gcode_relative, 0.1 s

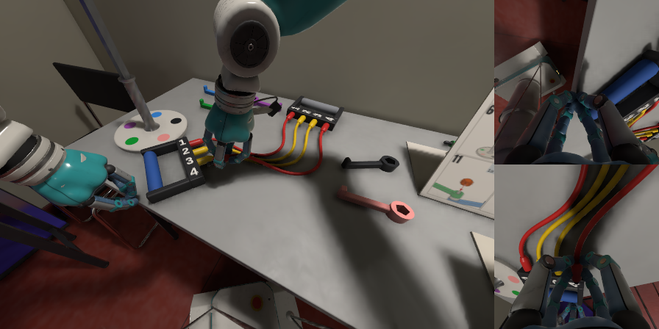R 407 0 48, 8 19 -98, -91 42 1, 16, tips 0 -13 122, 14 0 122, 0 17 123, -16 0 122. L 351 190 19, 16 -28 -95, 94 34 6, 4, tips 0 9 124, 9 0 125, 0 -8 126, 1 0 118. Base. Head -8 48. Camera 155 -11 298, 66 -9 -74, -14 -99 0

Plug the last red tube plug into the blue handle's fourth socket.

T1 G91 G1 X2.0 Y1.0 Z-7.6 A-0.1 B0.1 C-0.2 S1.1
T2 G91 G1 X0.0 Y0.0 Z0.0 A0.0 B0.0 C0.0 S0.0
